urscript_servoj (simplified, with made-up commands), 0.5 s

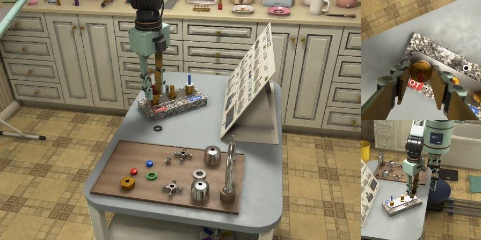R joints 5 62 73 0 46 -66, 985 -79 93, 0 0 -100, 88 -48 0, 39. Torso joints 290. Base. Camera -140 -466 765, 80 21 -56, 23 -97 -3
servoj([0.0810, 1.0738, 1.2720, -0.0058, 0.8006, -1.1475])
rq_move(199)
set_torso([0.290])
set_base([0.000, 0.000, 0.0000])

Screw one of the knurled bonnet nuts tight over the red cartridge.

servoj([0.0809, 1.0707, 1.2801, -0.0031, 0.7836, -0.3851])
rq_move(213)
set_base([0.000, 0.000, -0.0001])
